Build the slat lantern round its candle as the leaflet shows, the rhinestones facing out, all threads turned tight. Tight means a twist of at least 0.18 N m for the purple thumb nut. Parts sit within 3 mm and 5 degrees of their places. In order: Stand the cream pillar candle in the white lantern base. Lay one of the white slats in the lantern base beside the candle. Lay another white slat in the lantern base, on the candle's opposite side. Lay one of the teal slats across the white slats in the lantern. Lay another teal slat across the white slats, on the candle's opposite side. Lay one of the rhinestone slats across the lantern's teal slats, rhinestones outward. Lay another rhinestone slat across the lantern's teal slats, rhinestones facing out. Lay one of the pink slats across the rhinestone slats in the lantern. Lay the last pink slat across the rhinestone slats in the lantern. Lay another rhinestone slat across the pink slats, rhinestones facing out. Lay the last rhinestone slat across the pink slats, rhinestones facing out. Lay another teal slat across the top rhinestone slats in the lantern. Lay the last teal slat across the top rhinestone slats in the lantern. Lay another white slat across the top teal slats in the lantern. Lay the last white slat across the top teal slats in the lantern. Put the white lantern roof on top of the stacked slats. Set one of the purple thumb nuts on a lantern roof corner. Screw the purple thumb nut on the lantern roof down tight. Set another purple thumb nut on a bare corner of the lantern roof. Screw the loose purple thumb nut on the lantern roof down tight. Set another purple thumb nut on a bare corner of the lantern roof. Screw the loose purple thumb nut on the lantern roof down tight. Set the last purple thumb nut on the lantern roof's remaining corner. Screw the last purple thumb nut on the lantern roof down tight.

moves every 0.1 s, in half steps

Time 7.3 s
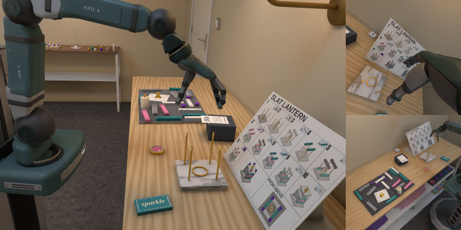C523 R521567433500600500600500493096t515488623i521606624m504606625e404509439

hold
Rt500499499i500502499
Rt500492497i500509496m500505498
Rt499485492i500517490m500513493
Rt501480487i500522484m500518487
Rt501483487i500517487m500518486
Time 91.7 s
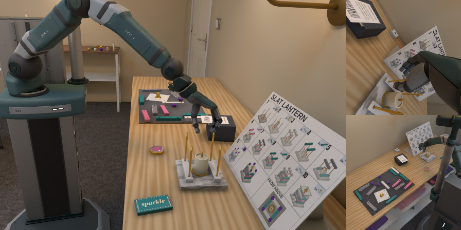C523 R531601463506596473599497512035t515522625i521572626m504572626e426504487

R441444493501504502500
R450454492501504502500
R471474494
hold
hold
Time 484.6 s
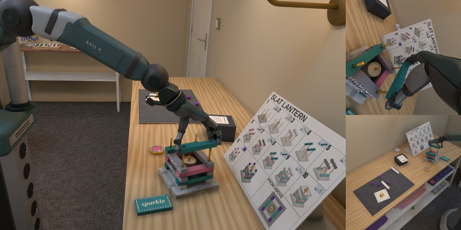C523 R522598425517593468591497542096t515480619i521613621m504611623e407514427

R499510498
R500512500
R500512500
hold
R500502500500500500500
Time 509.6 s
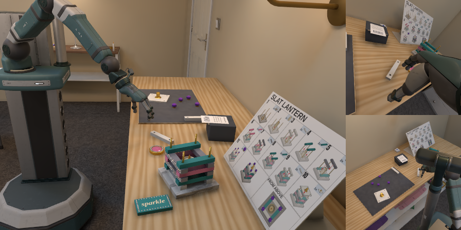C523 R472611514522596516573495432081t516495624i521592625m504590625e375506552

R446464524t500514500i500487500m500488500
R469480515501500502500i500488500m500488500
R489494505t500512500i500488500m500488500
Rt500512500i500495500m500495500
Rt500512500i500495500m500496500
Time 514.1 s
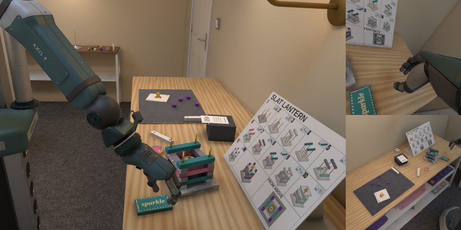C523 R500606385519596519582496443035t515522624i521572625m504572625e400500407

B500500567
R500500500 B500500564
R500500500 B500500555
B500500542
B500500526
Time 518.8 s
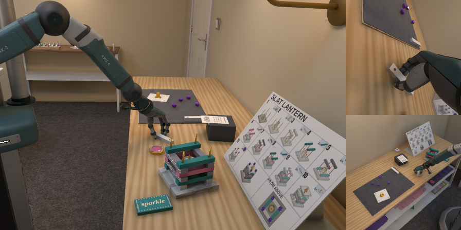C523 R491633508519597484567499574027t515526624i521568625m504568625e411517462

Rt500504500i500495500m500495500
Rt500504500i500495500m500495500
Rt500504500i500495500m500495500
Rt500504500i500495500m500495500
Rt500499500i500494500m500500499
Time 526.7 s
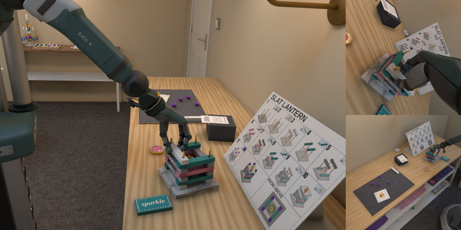C523 R506606434512597478591498541016t516530624i521562625m505562625e408498422

hold
Rt501514496i500492498m500494498
Rt500505499i500497499m500498499
Rt500499500i500501500m500501500
Rt500497500i500503500m500503500
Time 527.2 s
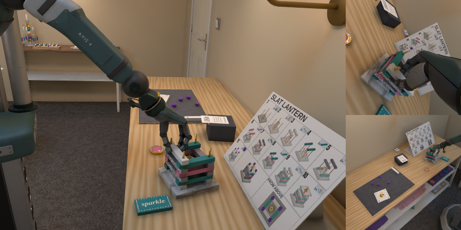C523 R506606434512597478591498541019t516529625i521563625m504563625e408498422

Rt500495500i500505500m500505500
Rt500492500i500509500m500509500
Rt500494500i500507500m500507500
Rt500497500
hold
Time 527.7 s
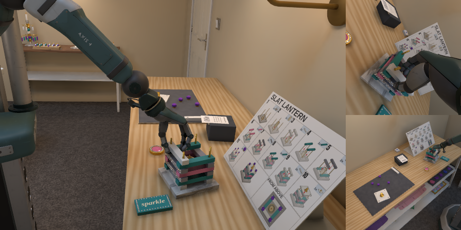C523 R506606434512597478591498541035t515521624i521572625m504572625e408498422

hold
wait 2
R499488498
R497478500
R498482501
hold
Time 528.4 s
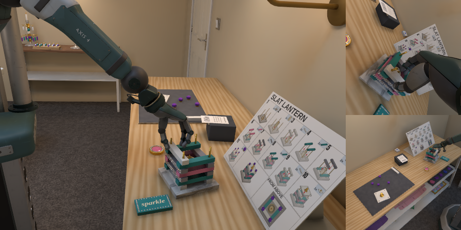C523 R506602434512597478591498541035t515521624i521572625m504572625e406497422

hold
hold
R498478504t500495500i500505500m500505500
R498458514500498500500t500483500i500517500m500517500
R494460543500492500500t500472500i500528500m500524501
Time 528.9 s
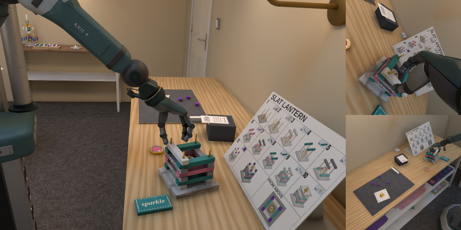C523 R506597437512597479590498543056t515511625i521583626m504583626e404495422

R492474572500486500500t500468496i500531496m500532497
R490482593500482500500t500472493i500530490m500533491
R489482601500482500500t498480491i500520491
R486478598500482500500t497488493i500511494
R488474590500484500500
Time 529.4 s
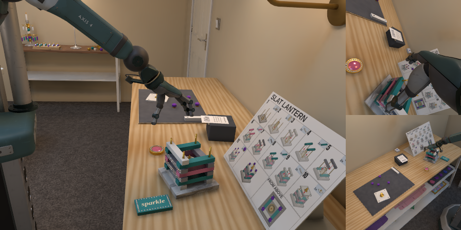C523 R503591461515597480582499557096t513476616i522619616m504620618e401494429

R490472579500486500500t502498498
R490474566500490500500
R493486539500494500500
R497494517
Rt500499500
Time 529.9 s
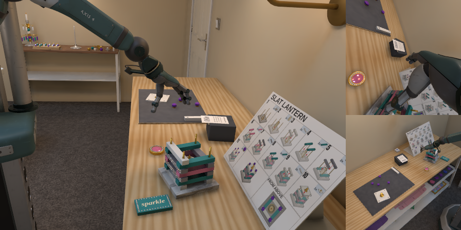C523 R502587472516597481578499562096t515475615i522619616m504620617e400494433

hold
hold
hold
B500500496
B500500486
B499500470
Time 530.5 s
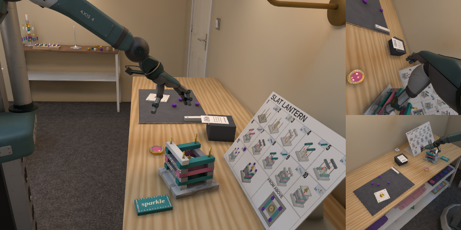C523 R503587468516597481580499560096t515474615i522619616m504620617e400494433

R500500497 B499500455
R500500497 B499500442
R500500497 B499500434
B499500430
R499500498 B499500430
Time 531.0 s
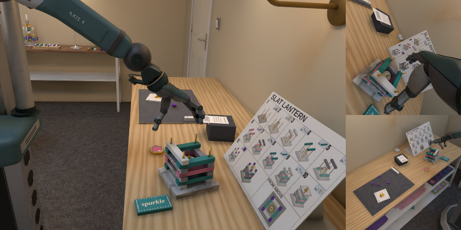C523 R507587431511597478592499540096t515474615i522619616m504620617e399494421

B499500433
B498500440
B498500450
R500498503 B499500463
B499500478
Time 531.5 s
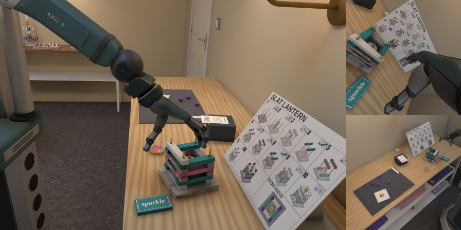C523 R505587401507597476598499522096t515474615i521619616m504620617e396494411

R500500500 B498500493
R501500504500500500500 B491500500
B480500501
B468500497
B458500493
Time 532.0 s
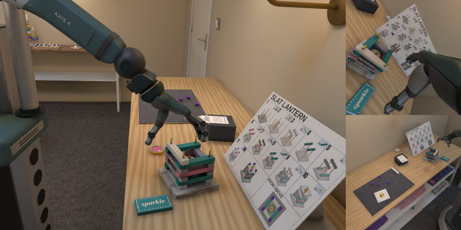C523 R505587412507597477597499523096t515474615i521619616m504620617e397494419

B450501493
B443501494
B437501496
B434501497
B434501497
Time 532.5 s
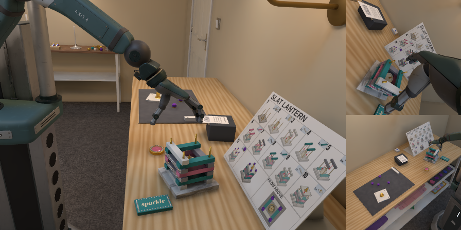C523 R506587444507597476598499522096t515474615i521619616m504620617e398494450

B436501498
B439501499
B445501499
B452501500
B461501501
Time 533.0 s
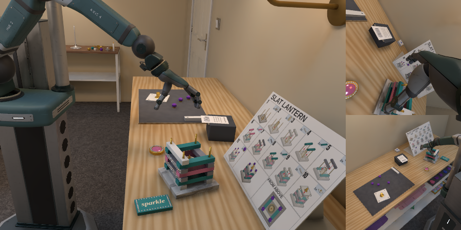C523 R507587474507597476598499522096t515474615i521619616m504620617e399494481

B472501501
B484501502
B492501504
B488501515
B474500531
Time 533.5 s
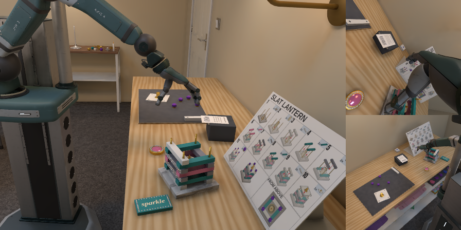C523 R508587485507597477597498524096t515474615i521619616m504620617e400494491

R500500510 B459499548
B449498557
R498498501 B447498559
R499498498 B451499554
B461499543
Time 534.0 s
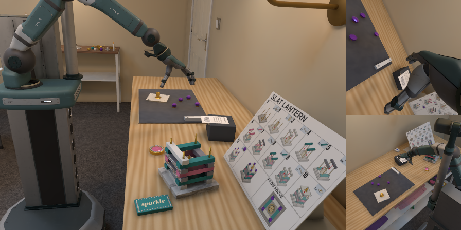C523 R508587544512597478591499542096t515474615i521619616m504620617e401494527

B476500529
R499500496
R500500490
hold
hold
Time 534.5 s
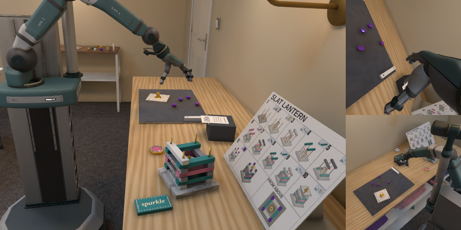C523 R507587553512597479589499546096t515474615i521619616m504620617e400494535

hold
hold
R500500500
hold
hold
hold
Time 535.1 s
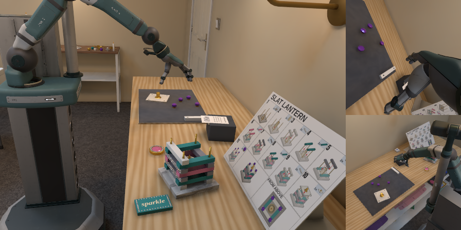C523 R507587553512597479589499546096t515474615i521619616m504620617e400494535

R507486500503502500500
R518480502504506502500
R536512502510512503500
R554556501514518502500
R567584501515522504500
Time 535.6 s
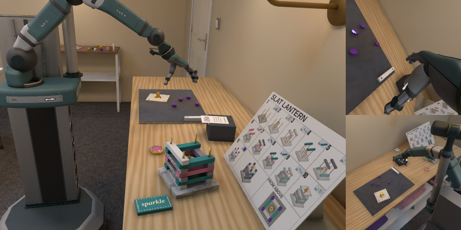C523 R515590554509598484593498537096t515474615i521619616m504620617e406500536

R568594503518524504500
R562592505517522503500
R557584504514520502500
R548574502513518501500
R541564503510514500500
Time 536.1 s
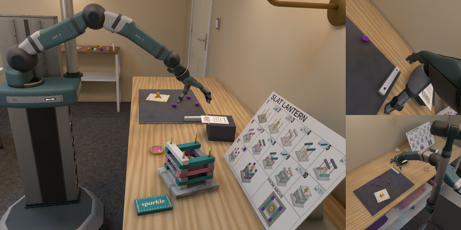C523 R531614555502600497598498518096t515474615i521619616m504620617e424521537

R528552502507510500500
R516544501
R507524500502502499500
R502508499
hold
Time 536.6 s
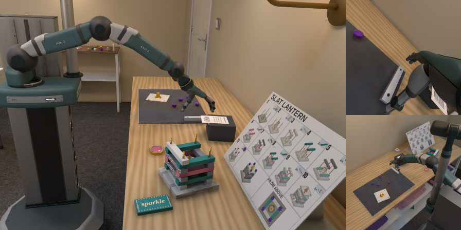C523 R535623555502600500599498513096t515474615i521619616m504620617e428531537

hold
R498520501
R498542501
R500546500
R500534500
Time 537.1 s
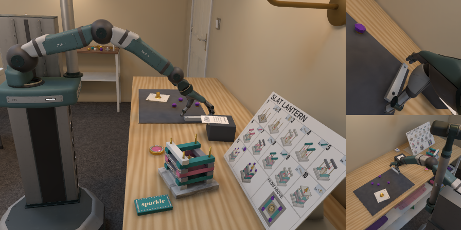C523 R535630555502600500599498513096t515474615i521619616m504620617e429534538

R499518498
hold
hold
hold
Rt500505503i500495504m500494504
hold
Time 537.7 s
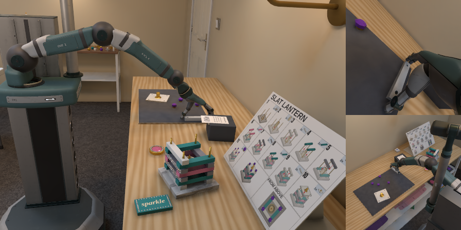C523 R535632555502600500599498513096t515476617i521617618m504617619e430536538

Ri500494504m500494504
Rt500502501i500492504m500494503
Rt500499500i500497501m500494503
Rt500497498m500494503
Rt500502501i500496502m500500499
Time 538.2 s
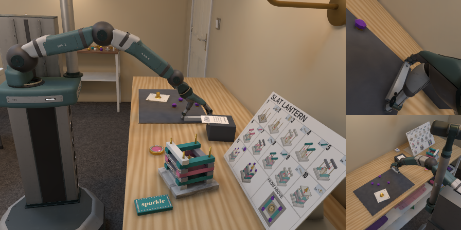C523 R535632555502600500599498513096t515476617i521612621m504610624e430536538

Rt500508503i500494503m500500499
Rt500512504i500491503m500499499
Rm500497500
Ri499490503m500496501
hold
Rt499507502
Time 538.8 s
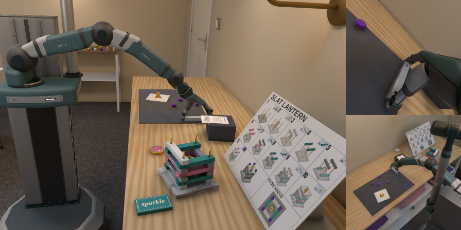C523 R535632555502600500599498513096t516481619i521612621m504612622e430536538

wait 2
R498490501
R498480501
R500476500
R500478500
R500486500t498506502i500490504m500495501
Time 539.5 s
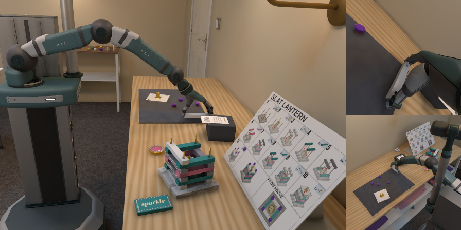C523 R535628555502600500599498513096t516481619i521612621m504612622e429533537

hold
Ri500488504
hold
R499496498
R499480498i499490503
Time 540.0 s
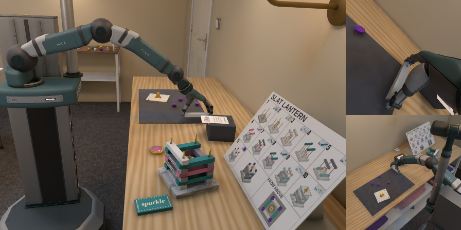C523 R535627555502600500599498513096t515480619i522612621m504611622e429533537

R499458498
R493436490502504499500
R484428474504510499500
R470444450509520499500
R457466430513528498500
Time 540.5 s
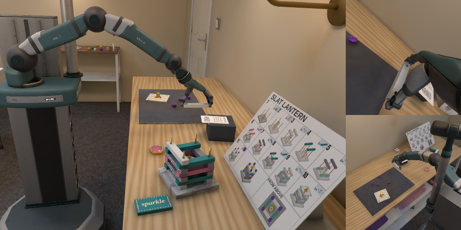C523 R531613550504600504600496505096t515480619i521612621m504611622e423520534

R452486419516532498500
R452496419517532496500
R452500419517532496500t500506502
R452500419515532497500
R452500419515532497500
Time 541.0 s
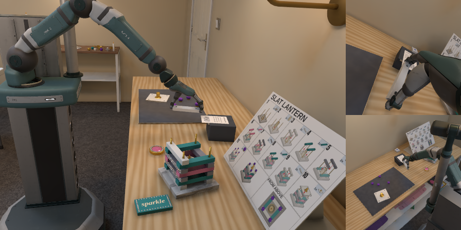C523 R519611529511598517597494475096t515480619i521612621m504611622e415507525

R452500419517532496500
R453500420517532496500
R452502422515532494500
R452510422515532494500
R454522425514530495500
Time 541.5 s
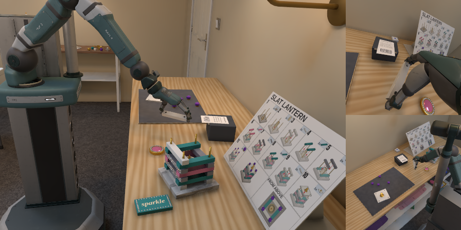C523 R506611509523594527584495446096t515480619i521612621m504611622e408501517

R465548441509524496500
R477574460508516497500
R489578478
R496568491500502500500
R498552497
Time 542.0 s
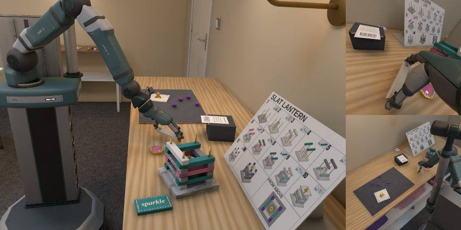C523 R501628500529591529576497435096t515480619i521612621m504611622e414509512

R499538498
R499520498
hold
hold
R500502500t498503501i500495502m500498501
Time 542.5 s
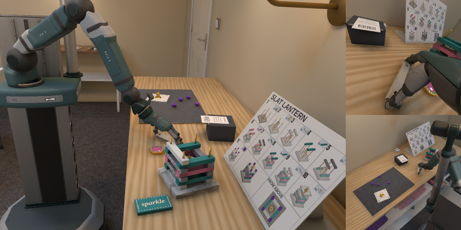C523 R501633499529591529576497435096t516480619i521612621m504611622e417512511

Rt500499500i500499500m500499500
Rt500498499i500502499m500502499
Rt500496497i500504497m500504497
Rt501493495i500508494m500509494
Rt502494495
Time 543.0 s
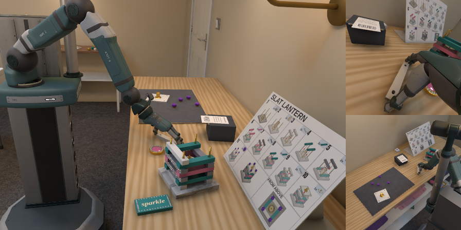C523 R501633499529591529576497435096t516475616i521616618m504616619e417513511

Rt499498498i500504497
hold
hold
hold
R499474508t500507505i500489507m500488508
R496450522500496500500t500512508
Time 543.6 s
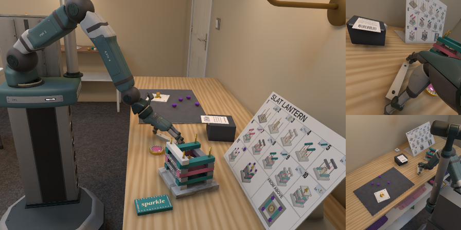C523 R501631500529591529576497435096t515474615i521618616m504619618e416511511

R491446553500490500500i500489507m500488507
R489456584500484500500t500507503i500490505m500487503
R488462607500480500500t500514504i500490504m500488502
R485464621500478500500t500514503i500490503m500489501
R484466626500476500500t500510502i500491501m500488500
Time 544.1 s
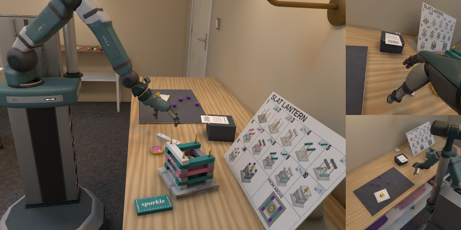C523 R498619522524591532585496447091t515493624i521601625m504598626e409501522

R484468626500476500500i500488500m500489500
R485470621501478502500t500506500i500489500m500488500
R487470613501480502500t500511500i500489500m500488500
R488474600500482500500t500511500i500489500m500488500
R490478583502484499500t500510500i500489500m500488500
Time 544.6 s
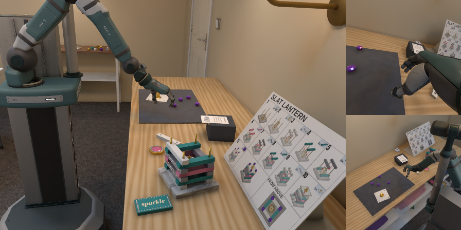C523 R494611552517591537594496465060t515506625i521583626m504579626e403496533

R494488551t500510500i500489500m500495500
R497496520500496500500t500510500i500495500m500496500
Rt500510500i500496500
Rt500501499i500496499m500497499
Rt500504500i500498500m500499500
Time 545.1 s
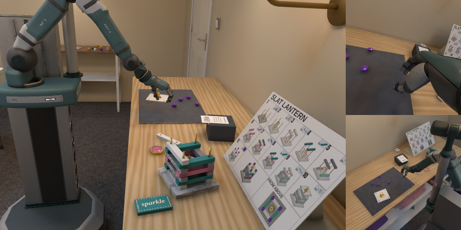C523 R493610559516591537595496470038t516519625i521572625m504572625e402496535

Rt500503499i500497499m500499499 B501500499
Rt500503500i500501500m500501500 B508500490
B520500472
R501500494 B532498450
R501500492 B541497433
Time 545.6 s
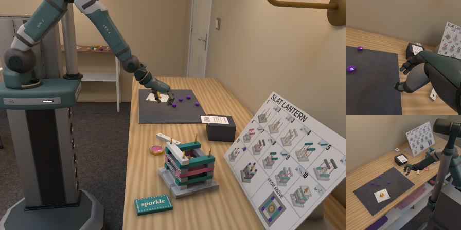C523 R495610543518592536593496464035t516521624i521572625m504572625e403496525

B544496430
B541496435
B533497447
B522498466
B510498486
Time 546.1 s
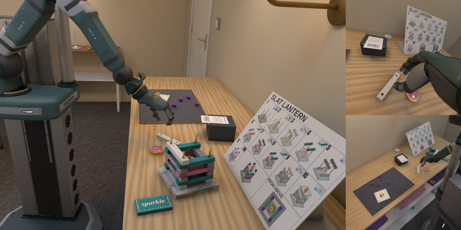C523 R495610494525591533584496446035t516521624i521572625m504572625e401496495

R499498506 B509498505
B517499521
R499500496 B530499533
R499502496 B540500542
R500500500 B549501552
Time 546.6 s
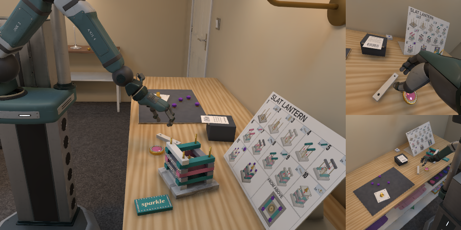C523 R496610493522591534588496453035t516521624i521572625m504572625e402496487

B556502560
R501500502 B562502564
B565503568
B566503570
B566503569
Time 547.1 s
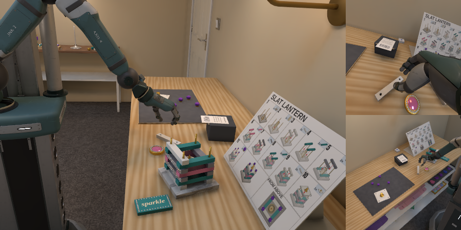C523 R499610496513591539597496475035t516521624i521572625m504572625e409496467

B563503567
B558503563
B552503556
B544502547
B534502536
